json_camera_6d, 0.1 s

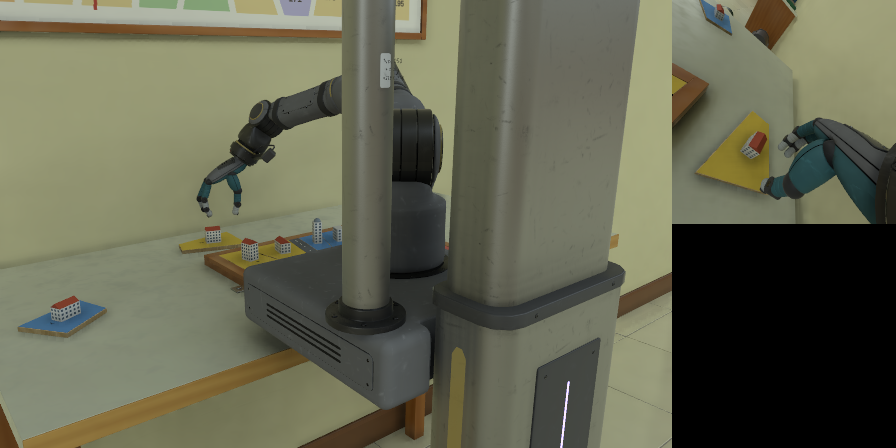R -242 -29 1273, 1 96 28, -97 7 -22, 41, tips 13 13 105, 18 66 105, 3 66 106. Base. Camera 378, 0 -96 -27
{"arm": {"position": [-0.242, -0.029, 1.273], "rotation": [0.231, 0.267, -0.936, -0.973, 0.071, -0.220], "gripper": 0.041, "thumb": [0.013, 0.013, 0.105], "index": [0.018, 0.066, 0.105], "middle": [0.003, 0.066, 0.106]}, "base": [0.000, 0.000, 0.000]}

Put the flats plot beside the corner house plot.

{"arm": {"position": [-0.257, -0.017, 1.242], "rotation": [0.356, 0.248, -0.901, -0.934, 0.102, -0.341], "gripper": 0.041, "thumb": [0.013, 0.012, 0.105], "index": [0.018, 0.066, 0.105], "middle": [0.003, 0.066, 0.106]}, "base": [0.000, 0.000, 0.000]}
